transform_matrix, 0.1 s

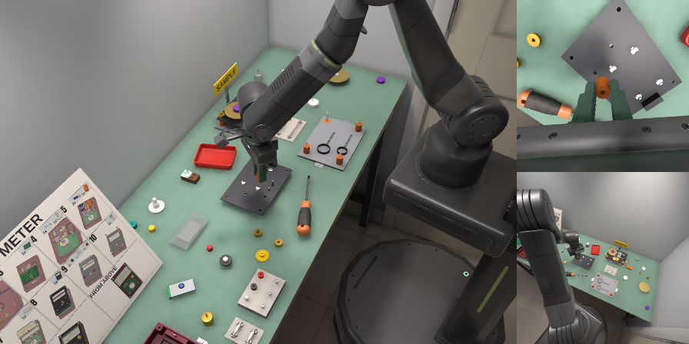R 429 291 94, 0 1 -100, 88 -47 0, 17. Base. Camera -84 889 947, 45 -51 -73, -79 -61 -5
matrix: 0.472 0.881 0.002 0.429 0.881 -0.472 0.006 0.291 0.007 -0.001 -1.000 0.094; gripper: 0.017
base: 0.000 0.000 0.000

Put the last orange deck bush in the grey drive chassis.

matrix: 0.472 0.881 0.003 0.431 0.881 -0.472 0.000 0.231 0.002 0.002 -1.000 0.094; gripper: 0.011
